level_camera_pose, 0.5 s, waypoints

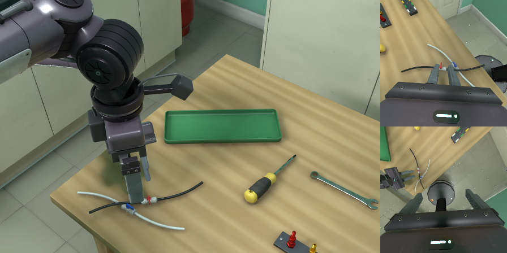R -102 525 445, 0 100 0, 24 0 -97, 110. L -129 805 644, 21 76 -61, -96 6 -27, 22. Camera 885, -1 71 71, 100 2 0
R474631361500600500524500403110 L468701411521576439404506473022

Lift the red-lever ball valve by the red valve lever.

L472706406510583445402499481022
